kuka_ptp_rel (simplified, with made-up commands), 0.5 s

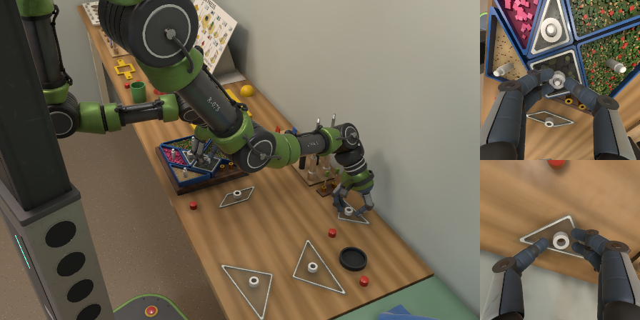R joints 5 25 50 -40 -67 -95, 610 -327 826, -1 3 -100, -23 97 3, 33, tips 0 -25 145, 12 24 146, -12 25 147. L joints -25 -11 101 -21 -58 -147, 425 99 864, -4 3 -100, 100 5 -4, 13, tips 0 14 144, 12 -17 146, -12 -15 146. Torso joints 758. Base. Camera -276 -827 1774, 53 58 -62, 74 -67 0

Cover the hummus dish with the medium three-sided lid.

R: PTP_REL {A1 0.17, A2 -0.13, A3 0.02, A4 0.16, A5 0.81, A6 -0.28}
R: GRIP(24.5)
R: SET_thumb({thumb_x 0.0, thumb_y 6.2, thumb_z -0.4})
R: SET_index({index_x 0.0, index_y -4.0, index_z -0.2})
R: SET_middle({middle_x 0.0, middle_y -4.8, middle_z 0.6})
L: PTP_REL {A1 0.00, A2 0.26, A3 -0.50, A4 -0.29, A5 0.03, A6 0.63}
L: GRIP(0.0)
L: SET_thumb({thumb_x 0.0, thumb_y 9.1, thumb_z 4.0})
L: SET_index({index_x 0.0, index_y -9.2, index_z 3.3})
L: SET_middle({middle_x 0.0, middle_y -7.2, middle_z 2.9})
